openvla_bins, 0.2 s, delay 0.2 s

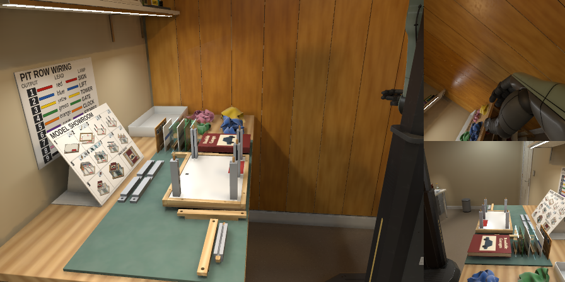R 811 -206 1417, -99 -2 16, 16 -35 92, 37, tips 19 28 148, 31 84 150, 8 84 149, -13 48 79. Base. Camera 581, -3 -93 -36

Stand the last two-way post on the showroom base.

128 127 128 128 128 128 82 128 128 128 128 128 128 128 128 128 128 128 128 140 128 139
